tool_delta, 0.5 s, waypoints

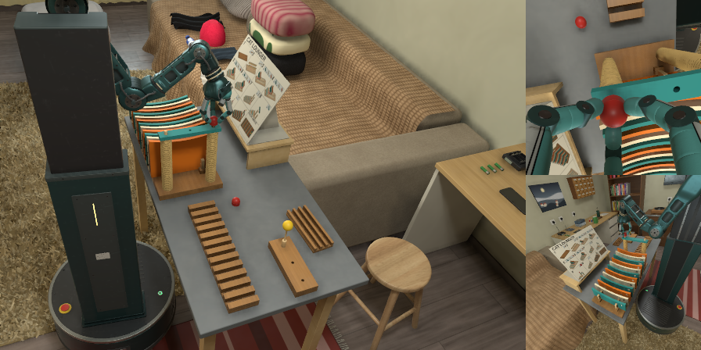R -65 934 1334, -5 100 -2, -96 -4 28, 25, tips 0 -21 152, 19 11 152, -18 10 152. Base. Camera 2014, 8 66 75, 99 -11 0

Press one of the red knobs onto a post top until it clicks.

R499500512500500500485t500509496i491492495m509493496
